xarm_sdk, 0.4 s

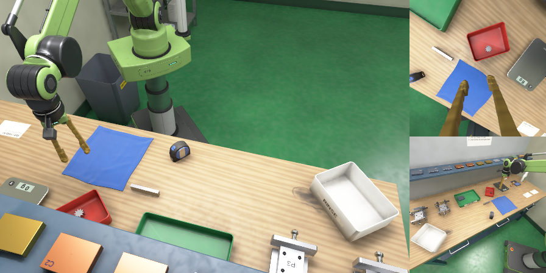R 716 -476 195, -1 0 -100, 1 -100 0, 46. Camera 1351 -375 837, -59 30 -75, 48 88 -2
arm.set_servo_cartesian([715.6, -475.5, 194.6, -179.9, 0.6, 0.6])
arm.set_gripper_position(410)

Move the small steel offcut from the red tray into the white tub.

arm.set_servo_cartesian([779.4, -524.5, 129.6, -180.0, 0.2, 1.1])
